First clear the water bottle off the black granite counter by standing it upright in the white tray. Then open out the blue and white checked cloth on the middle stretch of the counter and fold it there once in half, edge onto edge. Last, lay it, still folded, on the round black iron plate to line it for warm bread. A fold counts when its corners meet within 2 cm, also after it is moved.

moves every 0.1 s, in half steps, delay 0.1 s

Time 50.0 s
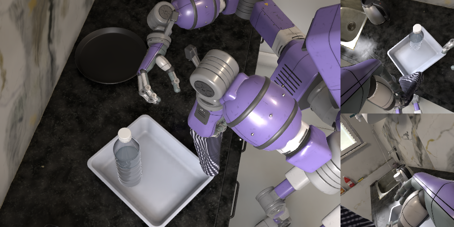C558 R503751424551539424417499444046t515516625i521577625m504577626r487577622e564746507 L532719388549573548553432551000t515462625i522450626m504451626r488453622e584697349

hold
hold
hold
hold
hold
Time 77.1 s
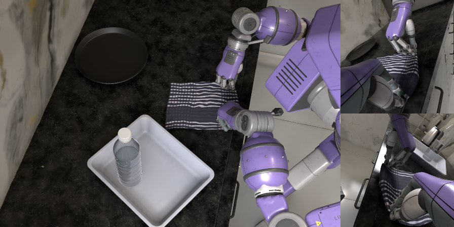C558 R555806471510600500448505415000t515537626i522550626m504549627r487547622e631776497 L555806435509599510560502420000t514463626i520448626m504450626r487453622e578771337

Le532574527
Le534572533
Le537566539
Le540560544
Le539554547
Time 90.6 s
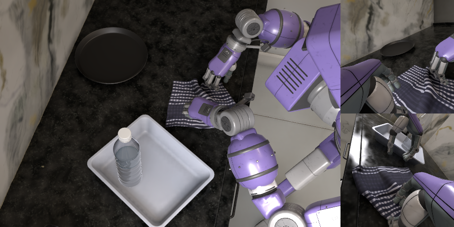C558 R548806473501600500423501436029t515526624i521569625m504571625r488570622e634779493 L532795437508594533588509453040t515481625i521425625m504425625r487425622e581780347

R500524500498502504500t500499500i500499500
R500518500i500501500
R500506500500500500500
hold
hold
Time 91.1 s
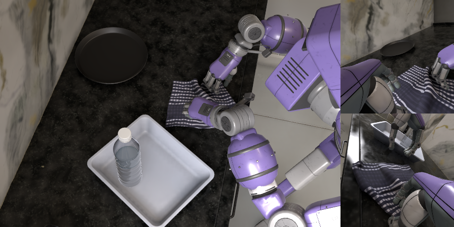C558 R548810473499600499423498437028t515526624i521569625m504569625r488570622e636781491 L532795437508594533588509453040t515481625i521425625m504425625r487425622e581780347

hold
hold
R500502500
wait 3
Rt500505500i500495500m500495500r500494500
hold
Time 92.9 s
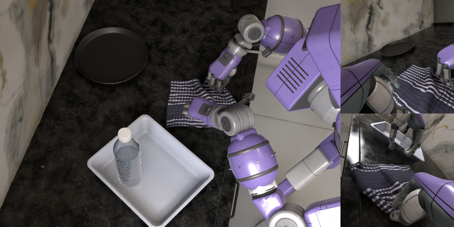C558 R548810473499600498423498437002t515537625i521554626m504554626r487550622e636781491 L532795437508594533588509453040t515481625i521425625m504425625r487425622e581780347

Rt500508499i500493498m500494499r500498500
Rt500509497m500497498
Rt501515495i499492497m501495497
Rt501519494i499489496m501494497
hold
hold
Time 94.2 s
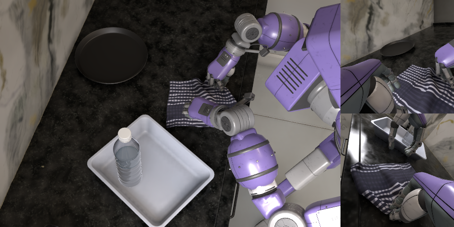C558 R547808472506600504423507437000t515537626i523551626m504551626r487547621e632778496 L532795437508594533588509453040t515481625i521425625m504425625r487425622e581780347

R489486493523500472500
R486488492526500469500
R484490493526500469500
R484492493527500468500
R483494491526500469500
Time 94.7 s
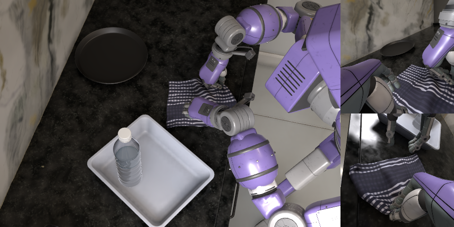C558 R545805472531592525429540442000t515536626i523550626m504550626r487547621e609765509 L532795437508594533588509453040t515481625i521425625m504425625r487425622e581780347

R483496491522500471500
R487496494517500478500
R494498497510500489500
hold
hold
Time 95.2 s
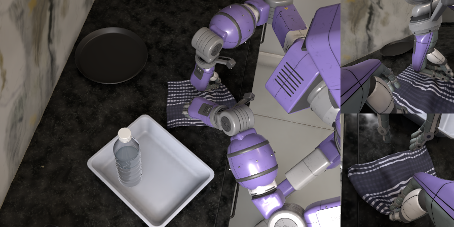C558 R542803470550576541441564452000t515536626i523550626m504550626r487547621e586756512 L531795437508594533588509453040t515481625i521425625m504425625r487425622e581780347

hold
L521506499499506505500t500494500i500504501m500504501r500505500e500496481
L540510502499514510500e500492465
L552512502498516513500i500505500m500505500r500505500e500488461
L554514501498516513500t500497499m500501499e500486461
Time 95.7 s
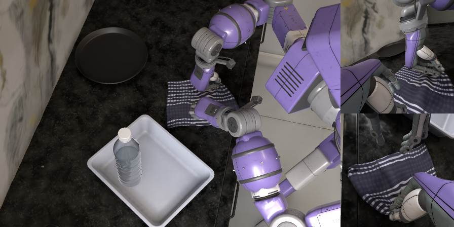C558 R542803470550576541440564452000t515536626i523550626m504550626r487547621e586756512 L537796437505595532584513447032t515476625i521429626m504429626r487429622e581779343

L556514500498518513500t500492498i500505499m500502499e499484463
L556514500498518513500t499500500i500501500m500502500e500482468
L552512502498516513500t500502500e503492477
L545512501499514510500t500504501
L528506500499510505500
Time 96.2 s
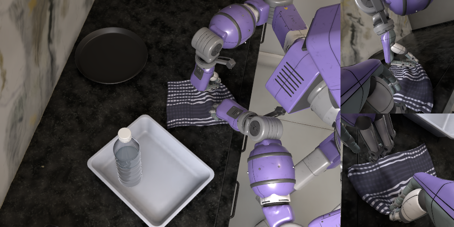C558 R542803470550577541440564452000t515536626i523550626m504550626r487547621e586756512 L553800437497595530572523434027t515474624i521432625m504432625r487431622e582776333

L509502499
hold
hold
R508494502499510498500
R517488506501522497500
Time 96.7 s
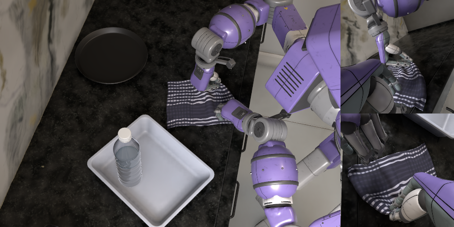C558 R543802471551576539439565453000t515536626i523550626m504550626r487547621e587757512 L554801437497596529570523432028t515475624i521432625m504432625r487431622e582776333

R524484509501532497500e525490504
R527486510501534497500e531484505
R527492510502534496500e534488506
R526500508502532496500
R524504509501532497500
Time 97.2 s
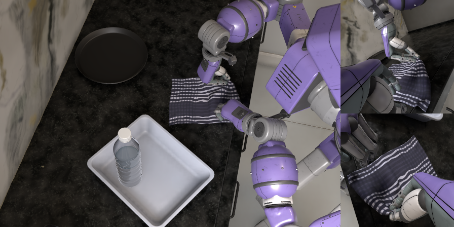C558 R550800472562575524431566472000t515536626i523550626m504550626r487547621e594755513 L554800437497596529570523432028t515475624i521432625m504432625r487431622e582776333

R524506509501530497500e532494500
R520508507501526497500e530480503
R515510505501522497500e522486501
R508506505e514494501
R501502502500504500500
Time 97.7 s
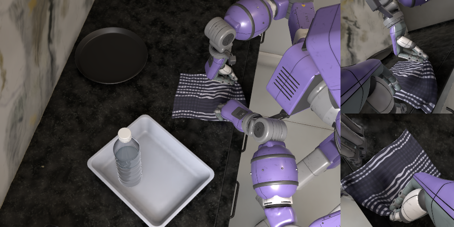C558 R555802474568573508428568491000t514536626i523550626m504550626r487547621e602753513 L554801437497596529570523432028t515475624i521432625m504432625r487431622e582776333

hold
hold
R516504504500504493500
R533508508501508486500
R541510511502510480500
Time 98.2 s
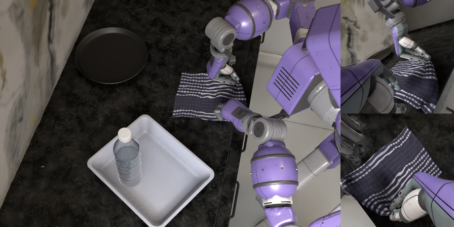C558 R559802474572569506431572493000t514536626i523550626m504550626r487547621e604752513 L554801437497596529570523432028t515475624i521432625m504432625r487431622e582776333

R545512508501512478500
R545512506499512479500
R546510503500510481500
R547510500501506486500
R543508498500504493500
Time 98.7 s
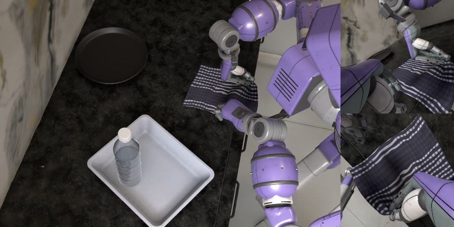C558 R570805476583556499444583500000t514536626i523550625m504550626r487547621e609751513 L554801437497596529570523432028t515475624i521432625m504432625r487431622e582776333

R537506496500504493500
R529506494500504493500
R516504495
hold
hold
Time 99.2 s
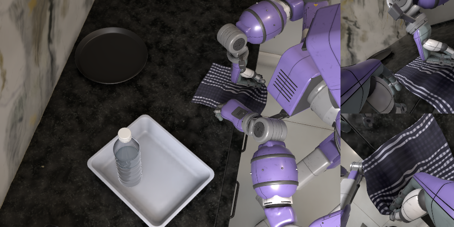C558 R578806475585552497448585501000t514536626i523550625m504550626r487547621e615750512 L554801437497596529570523432028t515475624i521432625m504432625r487431622e582776333

hold
L497508518490512499500t500501500i500498500m500498500r500499500
L494518534481526500500t500507500i500493500m500493500r500493500
L493522539477532500500t500509500i500491500m500491500r500491500
L495522535477534500500
L497520527479528501500i500497500r500497500
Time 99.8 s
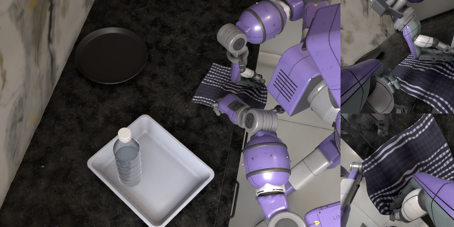C558 R578806475585552497448585501000t514536626i523550625m504550626r487547621e615750512 L553804443501598518559514420040t515480624i521426625m504426625r487425622e577770340

L499520522484520500500e492492542
L500518516488516500500e500508535
L502516511490512499500e502510527
L500510504496506500500
hold
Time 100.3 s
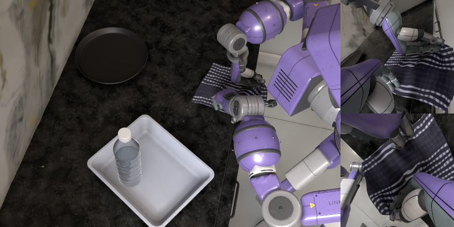C558 R578806475585552497448585501000t514536626i523550625m504550626r487547621e615750512 L553809448504600502541500409046t515484624i521423625m504423625r487422622e575768351

L500500500500500500500
L500500500
hold
L500502500
hold
L500502500m500499501
hold
L500502500
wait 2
Rt502517494i498493497m500497498r500502500
Rt501507497i499503500m500504499r500509501 Lm500498501
Rt501496498i499508500m500512500r500513500
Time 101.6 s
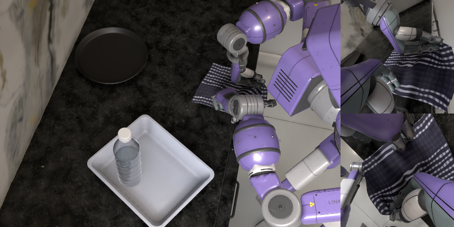C558 R578806475585552497448585501000t514536626i522549625m503551626r487548621e615750512 L553810448503600502541501409046t515484624i521423625m504423625r487422622e575768351

Rt501493499i500516501m501513500r500515500
Rt501491499i499512498m501511500r500511500
Ri499511499
Rt500498500i500504500 Lm501498500
Rm499506501
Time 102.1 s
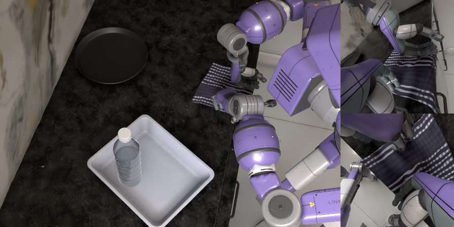C558 R578806475585552497448585501020t515528624i521565625m504562624r487565622e615750512 L553810448503600502541501409046t515484624i521423625m504423625r487422622e575768351

R497500499 Lm500498500
R495496499501500502500m499507502
R487492498500500504500
R481486500500498507500m500505502 Lm500498501
R476480503494494510500
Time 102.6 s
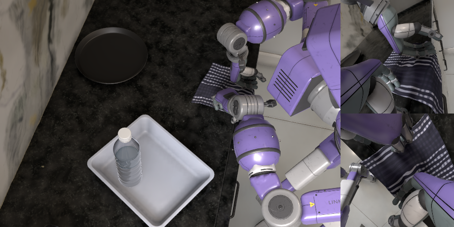C558 R576804474584555498445584502024t515528625i521566625m503568626r487566622e614750512 L553810448504600502541501409046t515484624i521423625m504422625r487422622e575768351

R478476506486490515500m500498500
R478474513467482527500m500497499
R477470523443468541500m500497499
R479470531429460549500e567538467
R479472536424456552500e546540472
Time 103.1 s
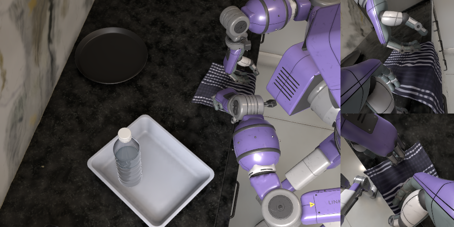C558 R570799477571570493431567473023t515528625i521566625m504567626r487566622e622756509 L553810448504600502541501409047t515484624i521423625m504422625r487422622e575768351

R483480531430452551500e519530484 Lm499499501
R491488519440444547500e496516498
R498494508453432546500e478494511
R500500500472420547500e469480518
R503502498484414547500e464472521 L499504498
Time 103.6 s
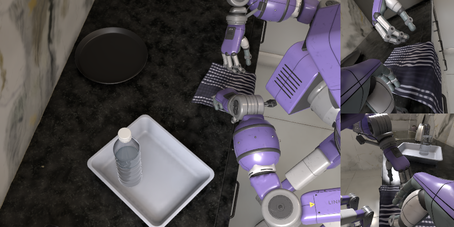C558 R565794482543586473446501416023t515528625i521566625m504566626r487566622e626762506 L553810448503600502541501409046t515484624i521423625m504423626r487422622e575768351

R505502497488412547500e467470519
R505502497489412544500e465466519
R504504495492410537500e462468518
R504508491495408531500e456472517 Lm500499500
R506512483500406528500e457472514
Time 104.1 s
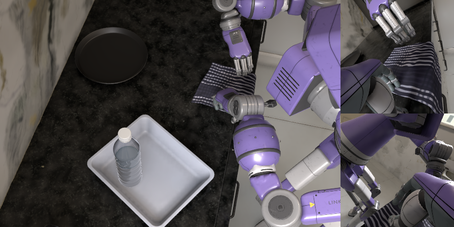C558 R566795482519598490538483409023t515528625i521566625m504566626r487566622e615752512 L553810448503600503541501409046t515484624i521423625m504422626r487422622e575768351

R510514478503408524500e461482509
R512516477503418521500e470494504
R510514478503434517500
R507510484503452512500 Lm500499501
R504506491500472507500
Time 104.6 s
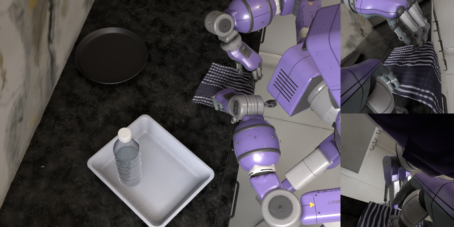C558 R568799477502600500592498461023t515528625i521566625m504566625r487566622e607750513 L553810448504600502541501409047t515484624i521423625m504422625r487422622e575768351

hold
hold
hold
R510508517497502490500e505480501
R520516534493502481500e505470501
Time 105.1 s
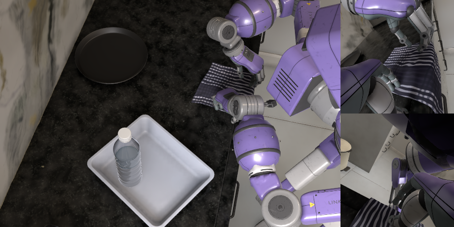C558 R568800476501600499595499468023t515528625i521566625m504566625r487566622e607749513 L553810448503600502541501409047t515484624i521423625m504422625r487422622e575768351

R524524541493502476500e504474502 Lm501499500
R522530538495502480500
R514532524497502488500
R505530509 Lm500500501
R501518502
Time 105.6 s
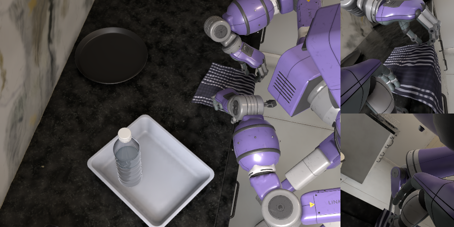C558 R574807485517598494593482467023t515528625i521566625m504566625r487566622e607746514 L553810448503600502541501409047t515484624i521423625m505422625r487422622e575768351

R500504500500500500500
Lm499500501
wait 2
R499502498
hold
R500502500 Lm500499500
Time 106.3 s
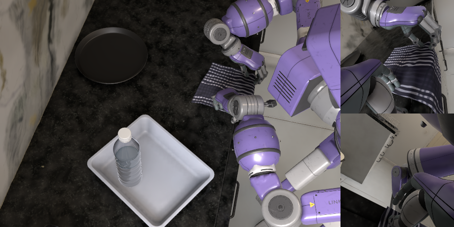C558 R574809485517598494593482467023t515528625i521566625m504566625r487566622e607747514 L553810448503600503541501409046t515484624i521423625m504423625r487422622e575768351

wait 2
R500502500t500497500i500502500m500502500r500503500
R496502498501496502500t500490500i500508500m500508500r500509500 L495502496497498499500
R492502495500494504500t500483499i500513500m500513500r500511500 L493502492497496499500
R491502493501494506500t500476499i500516500m500516500r500513500 L492502491500494500500
R491502493503494505500t500471498i500517500m500517500r500515500 L492502491500492500500
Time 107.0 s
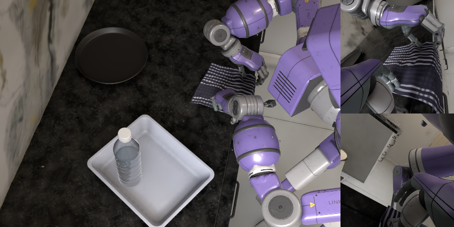C558 R573809484514599495594485470048t515516624i521578626m504579626r487577622e606747514 L552810446503600502543500410047t515484624i521423625m504422625r487422622e575768350

R490502494502494503500t500474498r500514500 L491502493500492500500m500500501
R490504494500494504500t500481498 L491502493499494498500
R490504494500494504500 L491502493499494498500
R491502496501494502500t500497500 L492504491500494500500
R491502496501494502500t500502500 L492502491500494500500
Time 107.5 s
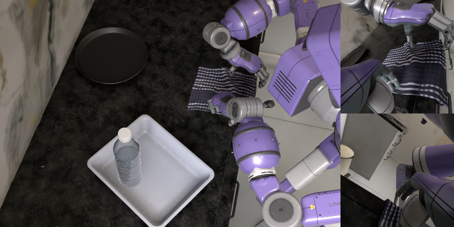C558 R571809482511599498596489474085t515490622i521590626m504590626r487591622e605747514 L550810445503600502548500412046t515484624i521423625m504423626r487422622e575768349

R491502493499494503500t500506501 L492502491499494498500
R491502493499494503500t500508501 L492502491497494499500
R491502493501494502500t500509501 L492502491498494501500
R490502494501494502500t499508500 L492504491500494500500m499499500
R491502496501494502500 L492502491500494500500
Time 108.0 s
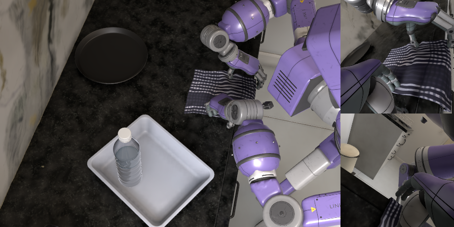C558 R568809481508600499598492480076t516499623i521590626m504590626r487591622e602748514 L548810442503600503553501415046t515484624i521423625m504423626r487422622e575768348

R492502495498494501500t498503500 L490502492499494498500
R492502495498494501500t499502501 L490502492499494498500
R491502496501494502500t499502501 L493502492500492500500
R491502496501494502500t499502500 L493502492
R494502497 L495502496500496500500
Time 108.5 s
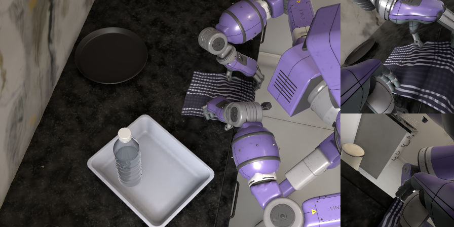C558 R566810480506600499599494486071t515505624i521590626m504590626r487591622e598748514 L546810440503600503558501418047t515484624i521423625m504422625r487422622e576769346

L496502498
hold
Rt500500501
Ri500501500m500501500r500501500 Lm501500500
R497502499t500493501i500507500m500507500r500506500 L497502499
R493502500500498500500t500486500i500512500m500512500r500511500 L493502500499498498500
R491504501500496500500t500482498i499511500m500514500r500514500 L490502499499496498500
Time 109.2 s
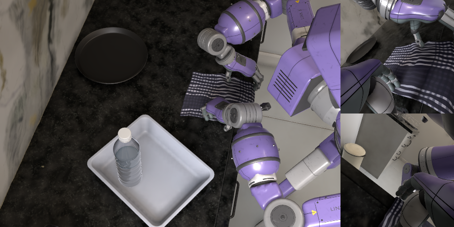C558 R565809479506600499599494487083t515499625i522598626m503597626r487597622e597748514 L545810440503600503559501419046t515484624i521423625m505423625r487422622e576769346

R491504501t501485497i500508499 L491502496500496500500
R490502499500498500500t501491497i500504499 L491502496498496501500m499499501
R492502498500498500500 L492502498
R493502500500498500500 L490502499500496500500
R493502500500498500500t500502501 L492502498
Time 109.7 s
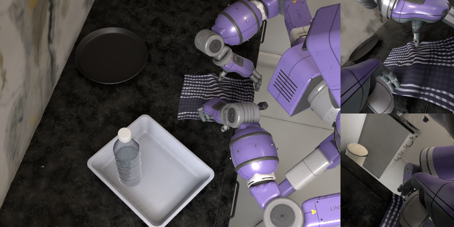C558 R563810479505600500599495489096t516485621i521606624m503606626r487607622e595748514 L543810439503600503562500421046t515484624i521423625m504424625r487422622e576769346

R490502499500498500500 L492502498499496498500m500498501
R490502499501498502500t500503501 L489504497499496498500
R493502500501498502500t499503501 L489504497500496500500
R493502500500498500500t499503501 L492502498500496500500m499497501
R490504499500496500500t499503501 L492502498499496498500
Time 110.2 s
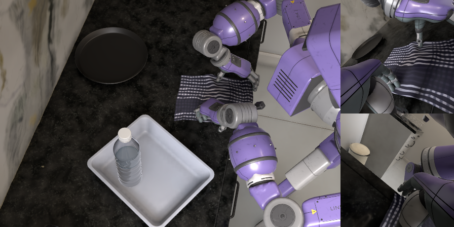C558 R561810479504600500600496491096t515487623i521606624m503606626r487607622e593748514 L540810439503600503564501423046t515484624i521423625m504424625r487422622e576769346

R490504499t500503501 L492504498499496498500
Lm500498501
R498502501499500498500t500502500 L497504499
hold
hold
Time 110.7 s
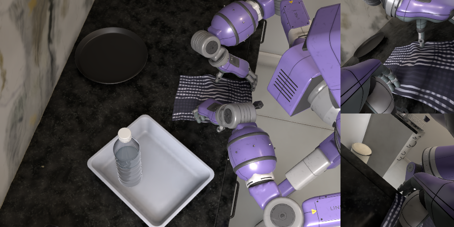C558 R559810479503600500600497492096t515490623i521606624m503606626r487607622e592749514 L539810438503600503566501425046t515484624i521423625m504423625r487422622e576769347

hold
Lm500497501
Rt500502500
hold
hold
Rt501501500
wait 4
Rt501501501
hold
hold
Rt501501500
hold
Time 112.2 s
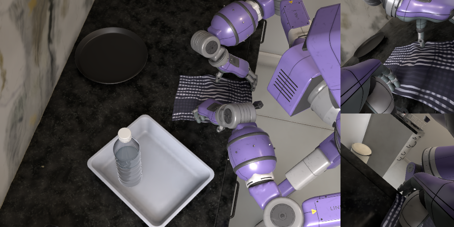C558 R559810479504600500600496493096t515491623i521606624m503606626r487607622e592749514 L539810438503600503566501425046t515484624i521423625m504423625r487422622e576769347

hold
Lm499497502
hold
hold
hold
Lm500496501
hold
hold
hold
Lm500496500
hold
hold
hold
Lm499498501
hold
hold
Lm500499501
Rt502501500
hold
hold
Rt501501501 Lm500499501
Rt501502501
Lm500500501
Rt500501500
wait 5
Lm500500501
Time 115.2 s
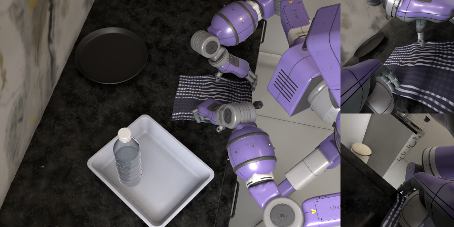C558 R559810479504600500600496493096t516491623i521606624m503606626r487607622e592749514 L539810438503600503566501425047t515484624i521423625m504422626r487422622e576769347

hold
hold
hold
Rt500501500
hold
Lm500501500
hold
Rt500502501
hold
hold
Rt500501500
hold
Lm501500501
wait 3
Lm500499500
hold
Lm499499500
Rt499502500
hold
hold
Rt500501501
hold
Lm500499501
Rt500501500
